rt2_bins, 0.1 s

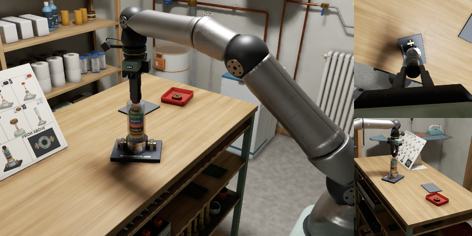R 675 23 213, 0 0 -100, 44 -90 0, 32. Camera 14 778 651, 49 -74 -46, -82 -57 3

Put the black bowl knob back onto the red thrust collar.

0 128 128 127 128 128 130 203
